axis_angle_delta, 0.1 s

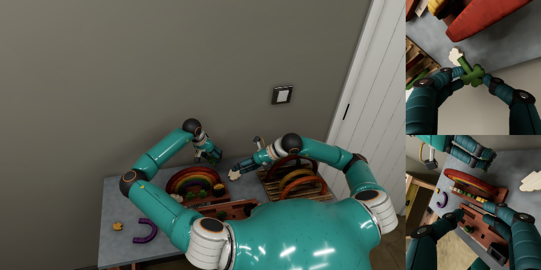R 400 31 187, 28 68 -67, 43 -72 -55, 29, tips 0 -24 145, 12 23 147, -12 22 147. L 539 106 135, 19 -39 -90, 62 76 -19, 28, tips 0 23 145, 12 -22 147, -12 -22 146. Base. Camera -372 332 1016, 76 -16 -63, -21 -98 -1

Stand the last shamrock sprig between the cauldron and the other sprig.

right position: 0.6 -0.5 0.5; rotation: 0.46 0.45 -0.76 3.2; gripper: 3.0; thumb: 0.0 0.0 0.0; index: 0.0 0.0 0.0; middle: 0.0 0.0 0.0
left position: -2.0 -1.3 1.9; rotation: -0.18 -0.57 -0.80 16.2; gripper: 1.3; thumb: 0.0 -1.1 -0.3; index: 0.0 0.9 -0.2; middle: 0.0 0.8 -0.2
base: 0.0 0.0 0.0
